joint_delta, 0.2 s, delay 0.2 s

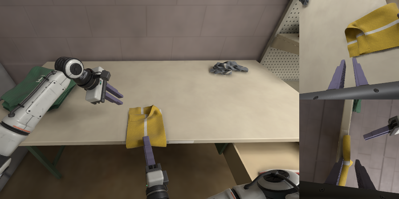R joints 47 15 -114 94 -50 -89 24, 486 13 834, 98 19 1, -1 0 100, 36. L joints 55 25 -37 78 57 -79 -65, 654 135 920, 41 -40 -82, -90 -2 -44, 22. Torso joints 357. Base. Head 0 40. Camera 155 0 1336, 77 0 -64, 0 -100 0

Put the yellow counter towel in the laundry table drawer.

R497499501494502504503494 B500500500 E500500
